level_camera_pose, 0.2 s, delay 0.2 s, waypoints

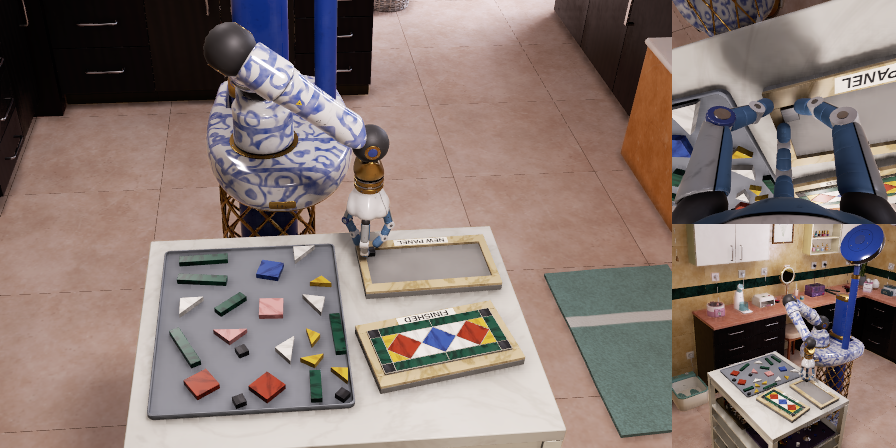R 79 1143 1419, 1 100 0, 79 -1 -62, 28, tips 0 -22 147, 19 11 146, -20 11 147. Base. Camera 2001, 1 61 79, 100 -1 0
R520786605501600500579499438028t500500500i500500500m500500500 B500500500

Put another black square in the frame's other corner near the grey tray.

R519782604500600500579500438035t500497500i503502500m497502500
